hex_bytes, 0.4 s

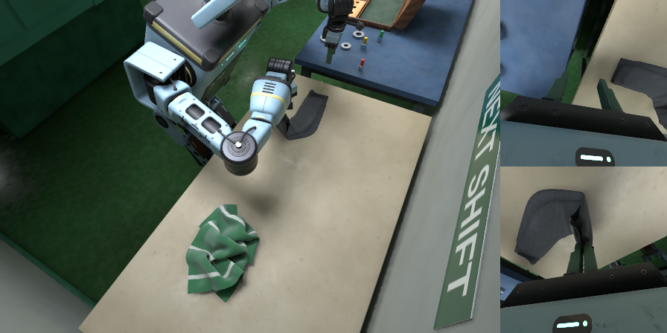R 70 816 806, 4 99 15, -87 11 -48, 4. L 289 786 1075, 1 100 1, -37 1 -93, 55. Base. Camera 1730, -4 82 57, 100 5 0

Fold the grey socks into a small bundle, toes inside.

7D936C89371288E385FF1800800800800800800811800800800
